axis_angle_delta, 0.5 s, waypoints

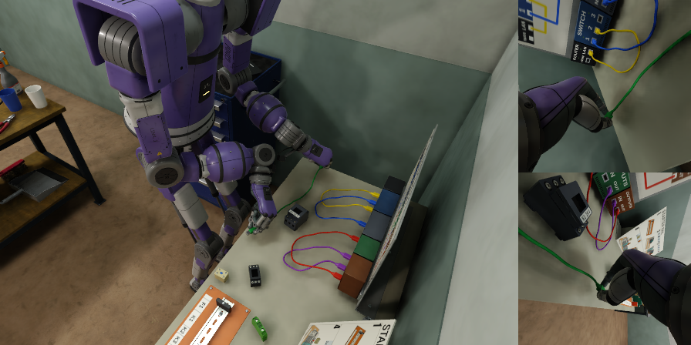R 259 -92 713, -22 -53 -82, 92 -39 0, 0, tips 15 36 124, 16 59 125, 7 43 71, -10 40 63. L 321 285 713, -1 57 -82, -100 -1 0, 1, tips 15 -35 124, 16 -58 126, 7 -44 68, -10 -40 60. Base. Camera 562 -591 1526, -36 62 -70, 85 52 2

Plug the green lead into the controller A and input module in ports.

right position: 5.8 -1.6 8.5; rotation: -0.01 0.00 1.00 18.0; gripper: 0.0; thumb: 0.1 1.2 -0.4; index: 0.2 -1.3 -0.4; middle: 0.0 0.0 -0.6; ring: 0.0 0.1 -0.6
left position: 3.7 -1.8 8.4; rotation: -0.02 -0.02 -1.00 7.7; gripper: 0.0; thumb: 0.2 -1.5 -0.5; index: 0.3 1.4 -0.5; middle: 0.0 0.0 -0.5; ring: 0.0 -0.2 -0.4
base: 0.0 0.0 0.0
